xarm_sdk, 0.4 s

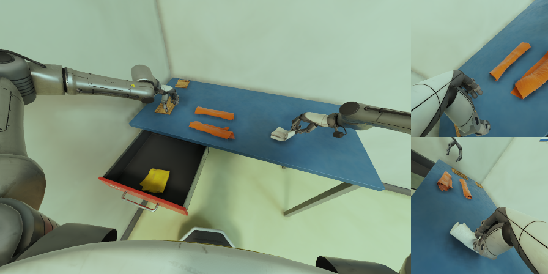R 663 -414 208, 13 12 -98, 70 69 18, 0, tips 18 45 133, 25 60 135, 7 61 135, -11 55 132. L 731 263 261, -2 1 -100, -93 37 2, 59, tips 12 -13 134, 25 -89 136, 6 -89 135, -12 -89 131. Base. Head 6 50. Camera 133 7 740, 64 7 -77, 11 -99 0
right.set_servo_cartesian([663.4, -414.1, 207.6, 169.5, 0.2, 134.3])
right.set_gripper_position(0)
right.move_thumb(17.7, 44.9, 132.9)
right.move_index(25.5, 60.1, 135.2)
right.move_middle(6.6, 61.4, 135.1)
right.move_ring(-11.1, 55.4, 131.8)
left.set_servo_cartesian([731.2, 262.5, 261.2, 178.8, 0.1, -111.6])
left.set_gripper_position(488)
left.move_thumb(12.5, -13.1, 133.8)
left.move_index(24.8, -88.7, 135.6)
left.move_middle(6.4, -88.9, 135.1)
left.move_ring(-11.8, -89.3, 131.3)
base.move(0.0, 0.0, 0.0)
head.move(6.0, 50.1)

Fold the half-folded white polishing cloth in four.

right.set_servo_cartesian([668.4, -402.4, 239.4, 168.0, 0.0, 133.4])
right.set_gripper_position(4)
right.move_thumb(18.7, 58.0, 127.9)
right.move_index(23.8, 51.2, 132.0)
right.move_middle(6.3, 57.3, 133.3)
right.move_ring(-11.1, 55.6, 131.7)
left.set_servo_cartesian([731.1, 262.7, 261.1, 178.8, 0.0, -111.6])
left.set_gripper_position(491)
left.move_thumb(11.9, -12.9, 133.7)
left.move_index(24.7, -88.5, 135.6)
left.move_middle(6.3, -89.1, 135.2)
left.move_ring(-11.7, -89.5, 131.4)
base.move(0.1, 0.0, 0.0)
head.move(6.1, 50.1)
